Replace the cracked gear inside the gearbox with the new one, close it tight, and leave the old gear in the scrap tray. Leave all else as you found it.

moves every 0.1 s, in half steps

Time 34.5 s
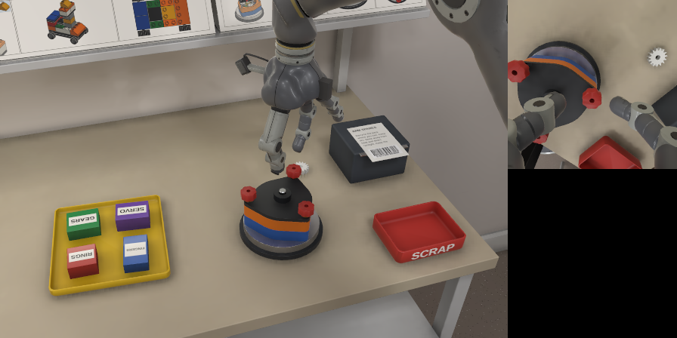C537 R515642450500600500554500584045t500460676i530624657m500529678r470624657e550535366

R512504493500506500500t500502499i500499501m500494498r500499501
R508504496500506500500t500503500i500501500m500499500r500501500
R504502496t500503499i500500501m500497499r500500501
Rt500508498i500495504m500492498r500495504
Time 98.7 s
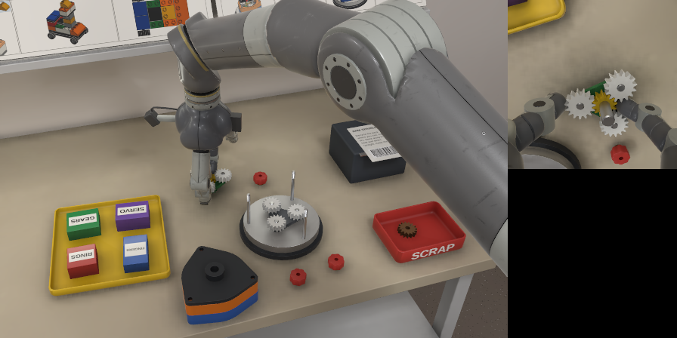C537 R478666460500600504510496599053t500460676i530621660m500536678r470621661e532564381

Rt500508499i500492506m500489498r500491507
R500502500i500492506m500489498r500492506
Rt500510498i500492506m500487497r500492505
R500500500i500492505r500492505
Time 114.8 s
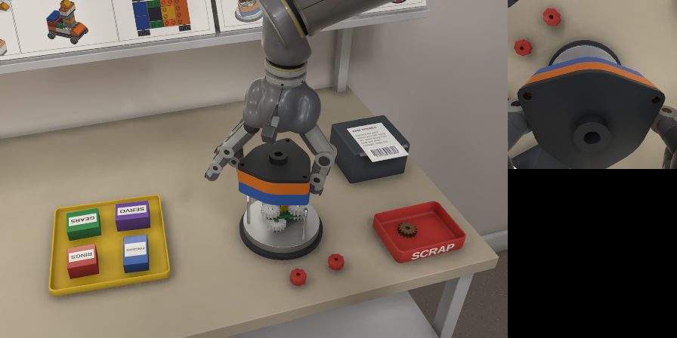C537 R509641433496600501405496531099t500434676i530599675m500557678r470605672e563526360

R515512519500512500500
R508510510
R502504504
R500500500
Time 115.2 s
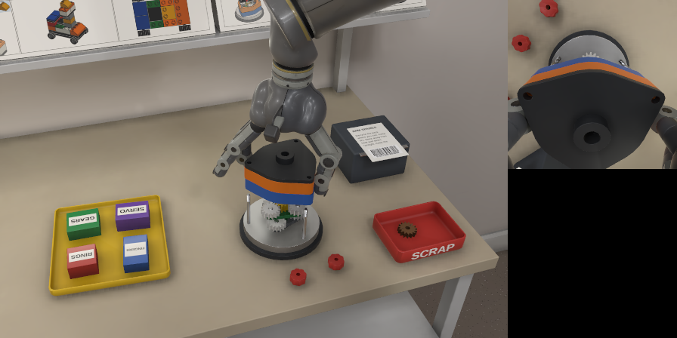C537 R511643436496600501407496536099t500434676i530599675m500557678r470605672e563527362

hold
hold
hold
R498506500
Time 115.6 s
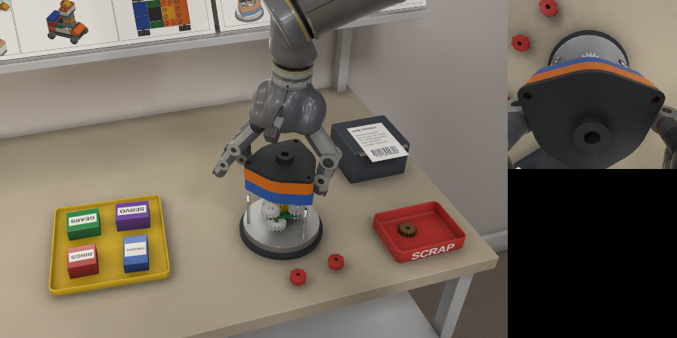C537 R511643436496600502407496536099t500434676i530599675m500557678r470605672e563527362

R498512500
R498514500
R500512498
R500512498
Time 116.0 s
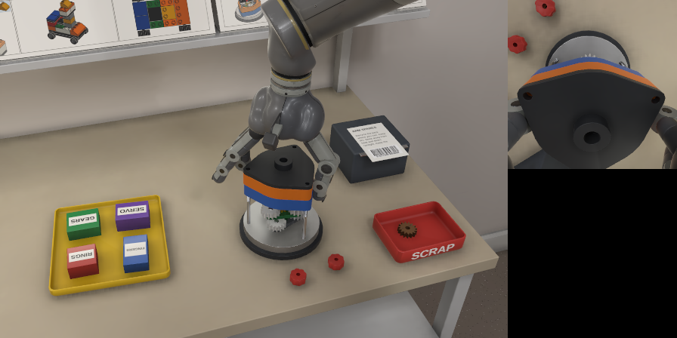C537 R511647436496600502407496536099t500434676i530599675m500557678r470605672e562528363

R500510500
R502506500
R502500500
hold
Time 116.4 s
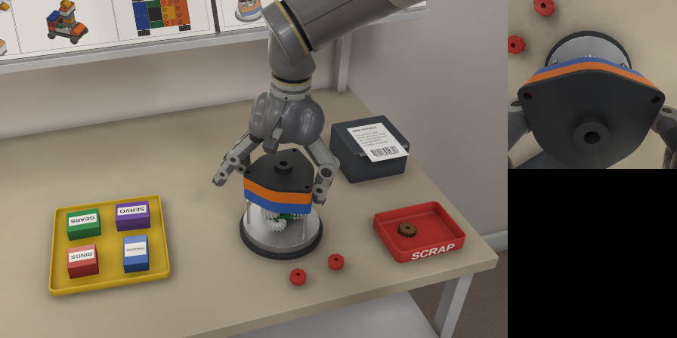C537 R511648436496600502407496536099t500434676i530599675m500557678r470605672e562529364

hold
R500512500
R500526500
R500532500e486510507
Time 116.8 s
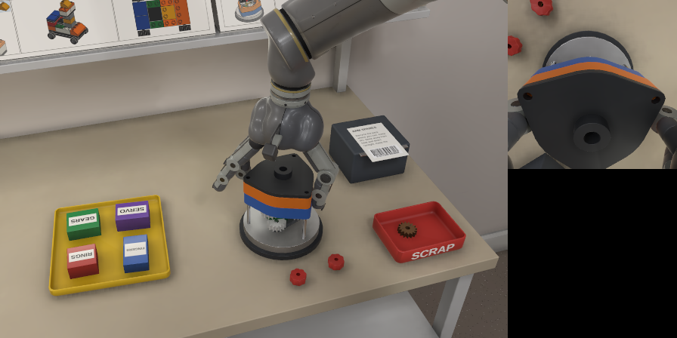C537 R511652436496600502407496536099t500434676i530599675m500557678r470605672e561530365

R502528500
R502522500
R502516500
R500514500
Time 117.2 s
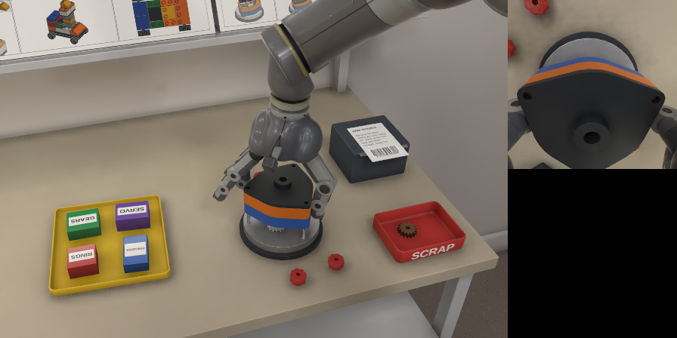C537 R511657436496600502407496536099t500434676i530599675m500557678r470605672e559531366

R500512500
R502508500
hold
hold
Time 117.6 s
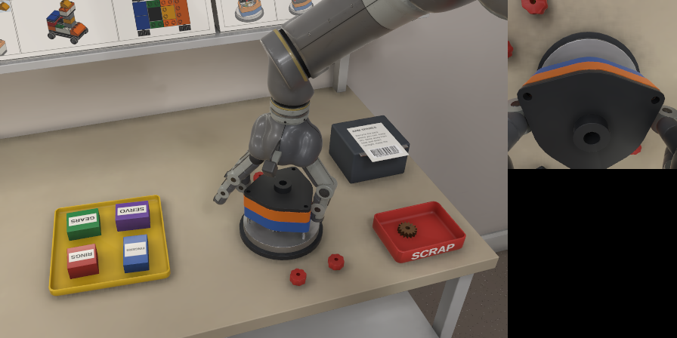C537 R511658436496600502407496536099t500434676i530599675m500557678r470605672e558532367

R500506500
R500514500
R500516500
R500512500
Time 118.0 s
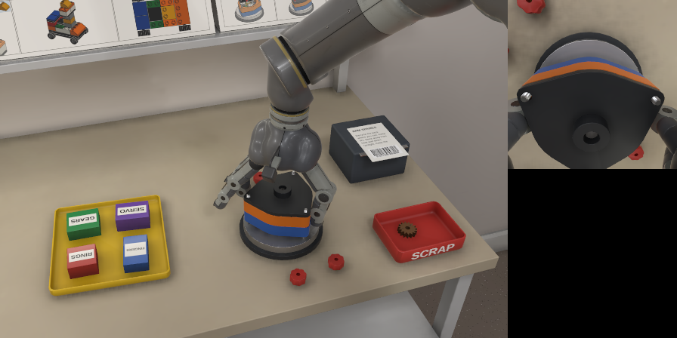C537 R511661436496600502407496536099t500434676i530599675m500557678r470605672e558533368

R502510500
R502512500
R500508500
hold
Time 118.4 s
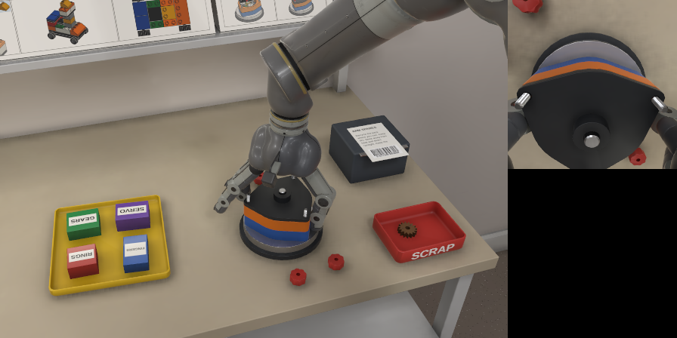C537 R511663436496600502407496536099t500434676i530599675m500557678r470605672e557534369

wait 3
R502500500t500511500m500483499r500502499
Rt500504500m500494500r500501500
Rt500499500m500501500
R500500500t500498500m500502500
Rt500497500m500502500
Rt500496500m500503500
Rt500490500i500511493m500511500r500509494
